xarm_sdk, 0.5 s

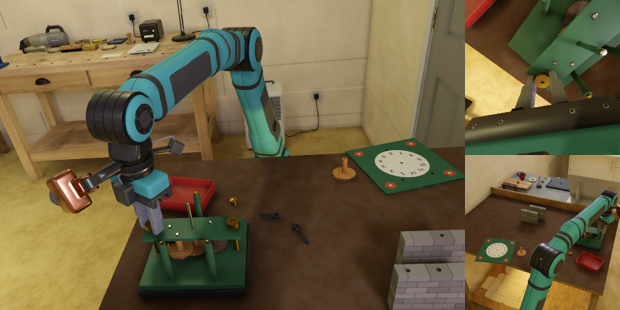R 852 -134 1002, 0 0 -100, 44 90 0, 25. Base. Camera 1335 164 1453, -83 -21 -51, -19 98 -10
arm.set_servo_cartesian([852.1, -134.4, 1001.9, -180.0, 0.0, 153.9])
arm.set_gripper_position(191)
base.move(0.0, 0.0, 0.0)

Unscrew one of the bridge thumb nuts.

arm.set_servo_cartesian([852.2, -133.7, 1002.4, -180.1, 0.0, 223.4])
arm.set_gripper_position(0)
